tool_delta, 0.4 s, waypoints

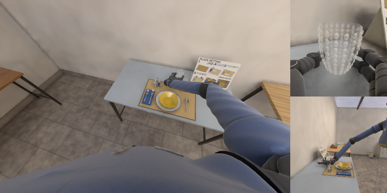R 435 873 927, 71 21 67, 68 0 -73, 63, tips 0 -44 176, 15 45 178, -15 39 178. Base. Head 4 55. Camera 911, 0 82 57, 100 0 0

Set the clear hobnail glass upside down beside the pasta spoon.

R612501477514499540485t500512498i500487499m500493500 B500500500 E500500
